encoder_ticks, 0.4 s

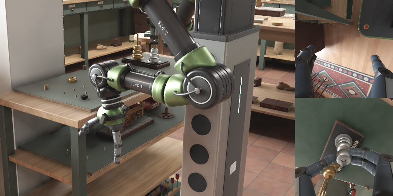R joints 42 38 77 -12 -77 -162, 550 -674 128, -1 0 -100, -49 87 1, 26, tips 0 -23 129, 12 20 130, -12 20 131. L joints -3 -51 143 0 -108 0, 176 215 -8, 39 -2 -92, -92 5 -39, 126, tips 0 75 145, 12 -74 147, -12 -74 147. Torso joints 577. Base. Camera -634 1198 565, 52 -80 -31, -83 -55 3
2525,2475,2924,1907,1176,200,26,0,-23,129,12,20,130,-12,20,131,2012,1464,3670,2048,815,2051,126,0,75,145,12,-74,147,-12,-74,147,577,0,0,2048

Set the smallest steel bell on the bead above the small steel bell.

2525,2465,2906,1906,1203,206,12,0,-23,129,12,19,130,-12,20,130,2012,1464,3670,2048,815,2051,126,0,75,145,12,-74,147,-12,-74,147,577,0,0,2048
